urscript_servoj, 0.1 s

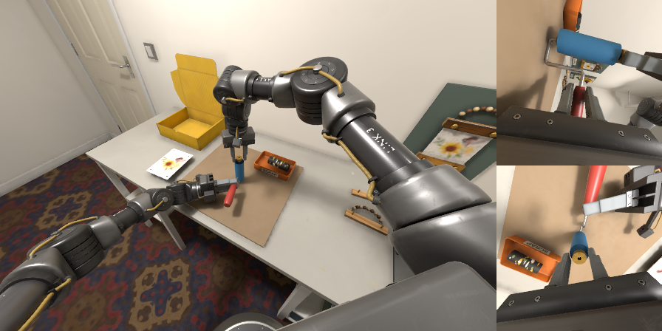R joints 102 5 -115 56 -76 23 144, 646 -133 947, 0 0 -100, 4 100 0, 33. L joints 56 13 -81 60 -15 45 138, 577 -93 879, -6 -100 0, 0 0 100, 22. Torso joints 714. Base. Head -16 44. Camera 129 -23 1413, 69 -20 -69, -27 -96 0
servoj([1.7787, 0.0790, -2.0020, 0.9838, -1.3351, 0.4018, 2.5190]) # right
rq_move(178) # right
servoj([0.9790, 0.2310, -1.4115, 1.0465, -0.2657, 0.7877, 2.4034]) # left
rq_move(205) # left
set_torso([0.714])
set_base([0.000, 0.000, 0.0000])
set_head([-0.2775, 0.7678])

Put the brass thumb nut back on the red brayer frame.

servoj([1.8147, 0.0703, -2.0949, 1.0233, -1.2551, 0.4693, 2.2873]) # right
servoj([0.9789, 0.2329, -1.4103, 1.0513, -0.2655, 0.7857, 2.4041]) # left
rq_move(255) # left
set_base([0.000, 0.000, 0.0003])
